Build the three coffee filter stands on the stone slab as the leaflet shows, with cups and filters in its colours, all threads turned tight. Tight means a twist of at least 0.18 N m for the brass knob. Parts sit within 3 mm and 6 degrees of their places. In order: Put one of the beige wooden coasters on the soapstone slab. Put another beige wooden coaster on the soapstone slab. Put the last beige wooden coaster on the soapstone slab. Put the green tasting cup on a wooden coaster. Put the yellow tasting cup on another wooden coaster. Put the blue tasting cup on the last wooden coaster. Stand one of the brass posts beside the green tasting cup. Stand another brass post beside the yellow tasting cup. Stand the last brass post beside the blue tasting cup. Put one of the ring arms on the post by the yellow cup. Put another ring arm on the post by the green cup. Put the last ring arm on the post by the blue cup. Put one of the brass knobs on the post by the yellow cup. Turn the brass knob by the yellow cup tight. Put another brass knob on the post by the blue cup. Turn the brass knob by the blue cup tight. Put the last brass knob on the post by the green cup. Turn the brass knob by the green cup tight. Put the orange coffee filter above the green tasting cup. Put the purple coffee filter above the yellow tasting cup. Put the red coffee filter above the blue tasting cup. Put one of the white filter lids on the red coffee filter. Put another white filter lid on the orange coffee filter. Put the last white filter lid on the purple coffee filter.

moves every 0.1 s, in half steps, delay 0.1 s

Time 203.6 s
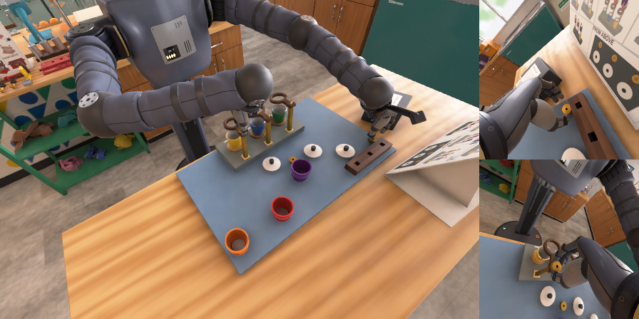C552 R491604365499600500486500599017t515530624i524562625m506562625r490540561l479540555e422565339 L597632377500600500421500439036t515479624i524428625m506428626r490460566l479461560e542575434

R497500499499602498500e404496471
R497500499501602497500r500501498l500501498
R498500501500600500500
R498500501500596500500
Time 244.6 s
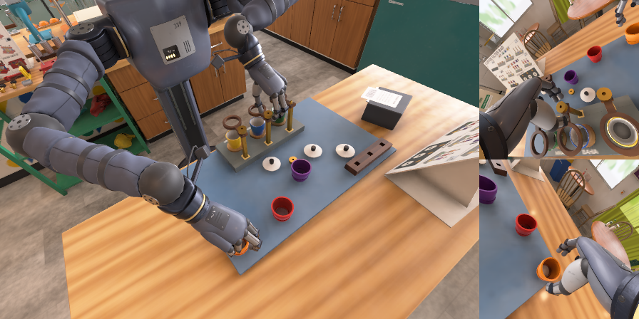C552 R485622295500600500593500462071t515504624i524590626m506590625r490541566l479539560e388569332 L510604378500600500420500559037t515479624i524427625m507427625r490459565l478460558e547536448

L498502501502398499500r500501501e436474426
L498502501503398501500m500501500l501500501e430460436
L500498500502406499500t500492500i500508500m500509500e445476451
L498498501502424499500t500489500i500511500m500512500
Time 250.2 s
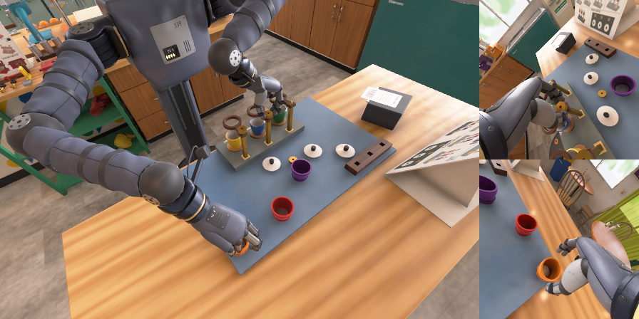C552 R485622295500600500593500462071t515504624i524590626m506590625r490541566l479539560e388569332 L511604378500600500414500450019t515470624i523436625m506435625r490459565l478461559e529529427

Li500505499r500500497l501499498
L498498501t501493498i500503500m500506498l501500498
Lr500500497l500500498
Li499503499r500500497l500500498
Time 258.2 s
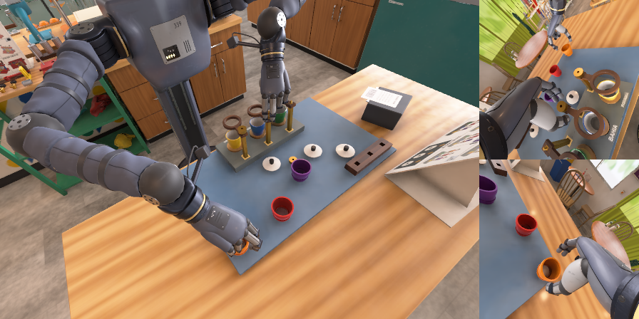C552 R485622295500600500593500462071t515504624i524590626m506590625r490541566l479539560e388569332 L511603378500600500494500600037t516479625i524427626m506428626r490460561l478460554e554536469

L498500497499408498500r500500502l501501504
L498500497500400500500r500500502l501501504e463478413
L499500498502398499500r500500502
L500500500502398499500r500500502
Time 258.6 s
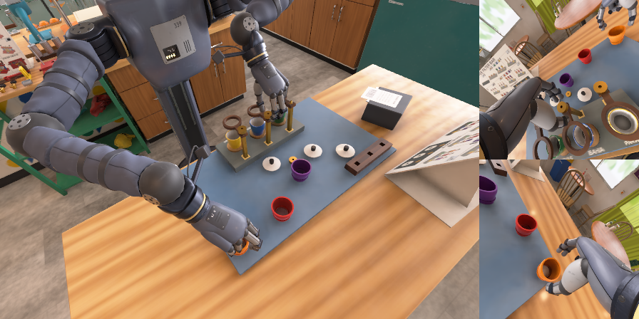C552 R485622295500600500593500462071t515504624i524590626m506590625r490541566l479539560e388569332 L511603378500600499431500572037t515479625i523427626m506428626r490460564l479461559e549533455

L498502501502398499500r500500502e448494415
L498502501502398499500
L498500501502398499500e441488432
L498500501503402501500t500494500i500507500m500506500e446486445
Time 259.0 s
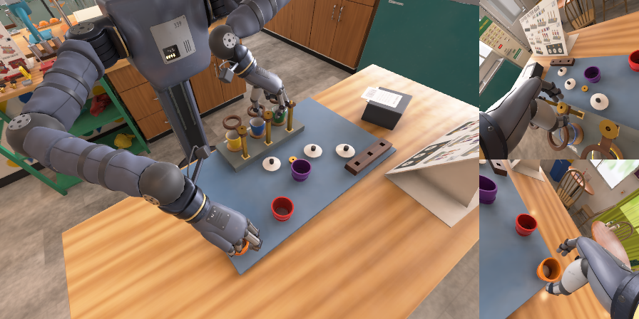C552 R485622295500600500593500462071t515504624i524590626m506590625r490541566l479539560e388569332 L511604378500600499400500504037t515479625i523427626m506428626r490460566l479461559e539532437

L500498500503418501500t500487500i500514500m500513500e460494461
L500500500502438499500t500487500m500513500e466490473
L501500502502466499500t500495499i500508499m500506499
Lt501496498i500503498
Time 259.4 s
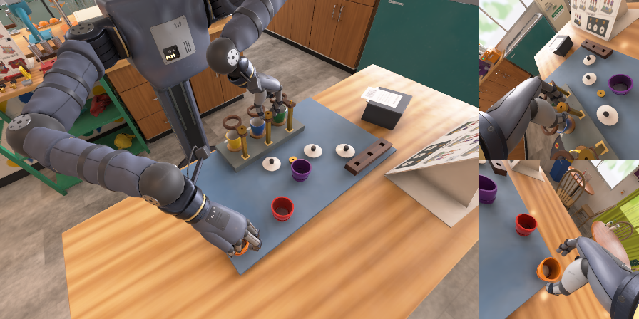C552 R485622295500600500593500462071t515504624i524590626m506590625r490541566l479539560e388569332 L511603378501600500413501451020t514472625i524438627m506437627r490460566l479461559e530529428

Lt502490497i499505498m500504497r500499498l500500499
L500500500t502484495i499507497m500506497r500500497l501500497
Lt502484496
L500500500498506501500i499509498m499507498r500500497
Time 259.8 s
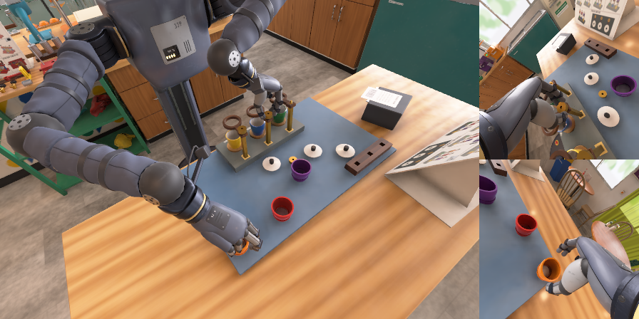C552 R485622295500600500593500462071t515504624i524590626m506590625r490541566l479539560e388569332 L511604378501600501413501450018t515471624i524438625m507438625r490460563l479461557e529529427

L500500500498528501500m499507497r500500497l501500497e504488511
L500500500500554500500
L498500501500578500500i498509497r500500497
L499500503501592502500r500499497l500500498e534482548
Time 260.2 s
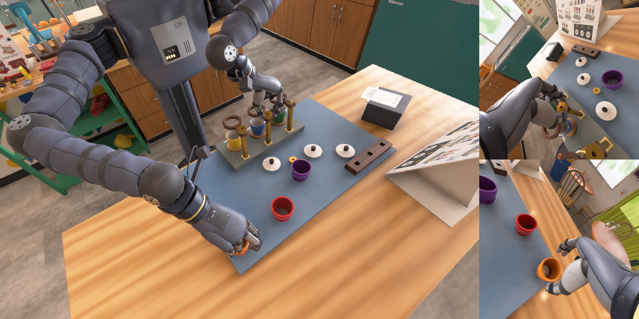C552 R485622295500600500593500463071t515504624i524590626m506590625r490541566l479539560e388569332 L511604378500600500403501476018t516471624i525438626m506439625r490460560l480461555e530527429

L501500502501598502500
L501500502498600501500
L501500502498600501500m500505498r499499498l500499499e554502580
L501500502500600500500
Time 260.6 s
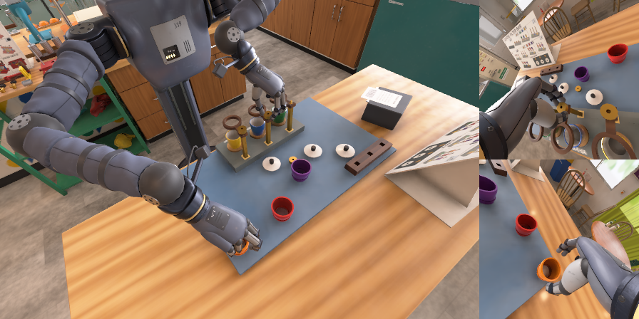C552 R485622295500600500593500463071t515504624i524590626m506590625r490541566l479539560e388569332 L511604378500600500413500548018t516471624i524438626m506439625r491459558l479461553e539525442

L499500503500602500500e550518589
L501500502498600501500r500499499l500499499
L503500501498590501500
L503500501501580502500e518508552
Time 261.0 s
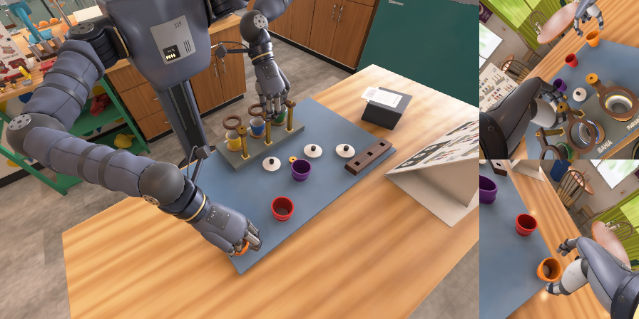C552 R485622295500600500593500462071t515504624i524590626m506590625r490541566l479539560e388569332 L511604378501600500469500595018t516471624i524438626m506439625r490458556l478459552e549529460

L503500501501574502500e507496537
L502500499499568503500
L502500499499562503500e516534516
L503500498498562501500e524564510
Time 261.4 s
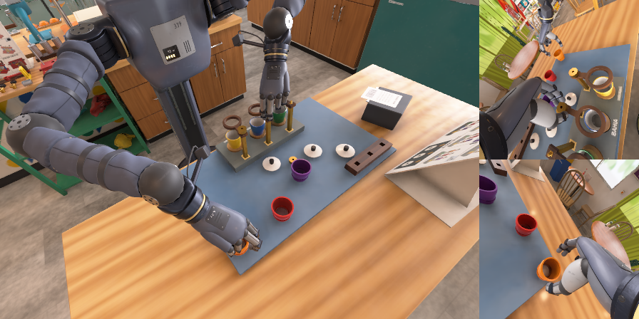C552 R485622295500600500593500462071t515504624i524590626m506590625r490541566l479539560e388569332 L511604378500600500523500597018t516471624i524438626m506439625r490458556l478459551e552530469

L503500501500562500500
L503500501500550500500t500491497i499506498m500503499r500499500l500499500
L500500500500526500500t500498500i500501500m500501500r500499500l500499500
L498500501500494500500t500501500i500499500m500499500r500501500l500501500
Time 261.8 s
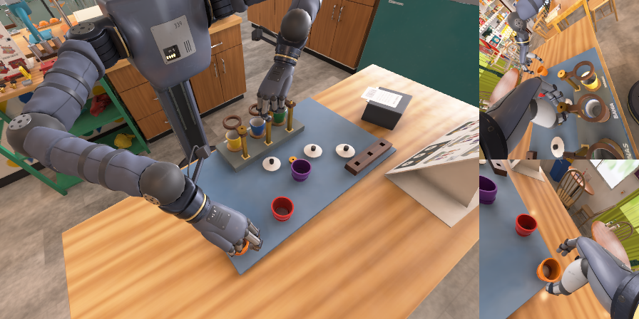C552 R485622295500600500593500462071t515504624i524590626m506590625r490541566l479539560e388569332 L511604378500600500558500581018t516471624i524438626m506438625r490458556l478459551e556542469

L500500500500460500500t500502500i500497500m500497500r500501500l500501500
L501500502500440500500t500503500i500496500m500496500
L498500501500434500500t500506500i500492500m500494500r500500501l501500501e491466500
L497498499500434500500t500506500i499491500m500492500r500501502e498496492
